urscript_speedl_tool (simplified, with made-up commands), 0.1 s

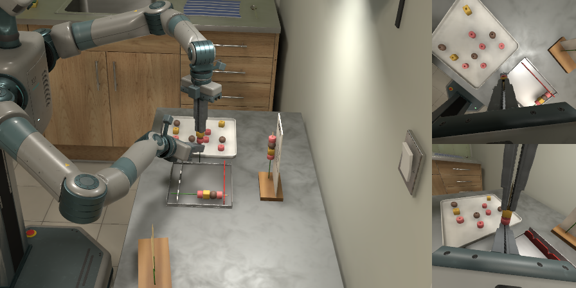R -26 944 1545, 56 44 71, 78 0 -62, 2. L -25 868 1546, 0 100 -1, 79 0 -61, 6. Base. Camera 1005, 2 51 86, 100 -3 0

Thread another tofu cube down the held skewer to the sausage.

right: speedl(in_tool([0.000, 0.000, 0.000, 0.00, 0.00, 0.00]), a=5)
right: rq_move(255)
left: speedl(in_tool([0.000, 0.000, 0.000, 0.00, 0.00, 0.00]), a=5)
left: rq_move(239)
set_base([0.000, 0.000, 0.00])
